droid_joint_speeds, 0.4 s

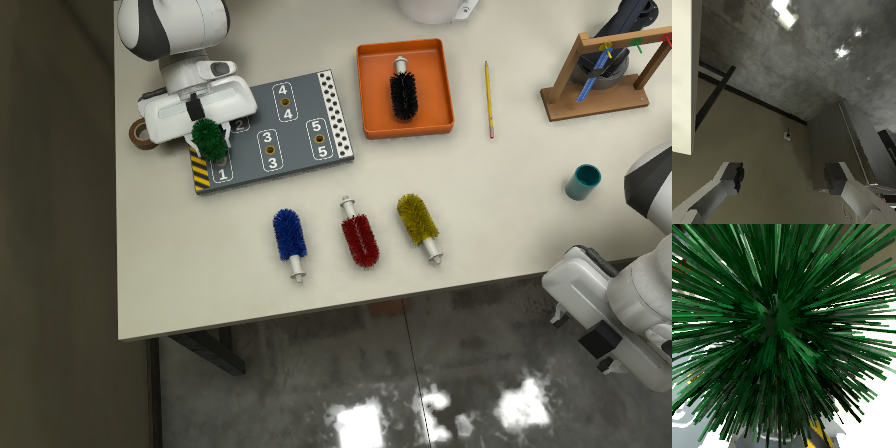R joints -51 42 34 121 68 40 34, 623 -418 54, 41 74 -53, 88 -48 0, 33. L joints 50 0 -37 158 6 -3 2, 516 264 170, 40 -9 -91, 10 99 -5, 70. Camera 826 150 1013, -23 -29 -93, -68 73 -6

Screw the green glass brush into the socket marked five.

[-0.27, 0.09, 0.46, 0.15, 1.68, -0.67, -1.00, 0.59, 0.00, 0.00, 0.00, 0.00, -0.01, 0.00, 0.01, 0.12]
